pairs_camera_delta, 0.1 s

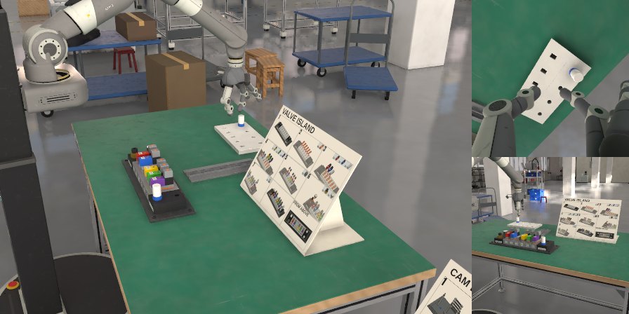R -3 -194 2046, -1 91 42, 60 -33 72, 36, tips 0 -31 176, 30 125 157, 0 29 178, -30 124 157. Base. Camera 809, 0 -91 -42

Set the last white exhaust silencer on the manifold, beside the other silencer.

position x=+14 y=-15 z=+33 rotation rx=+0.5 ry=-13.1 rz=-6.2 thumb thumb_x=+0 thumb_y=+0 thumb_z=+0 index index_x=+0 index_y=+0 index_z=+1 middle middle_x=+0 middle_y=+0 middle_z=+0 ring ring_x=+0 ring_y=+0 ring_z=+0 | base forward=+0 left=+0 turn_left=+0.0
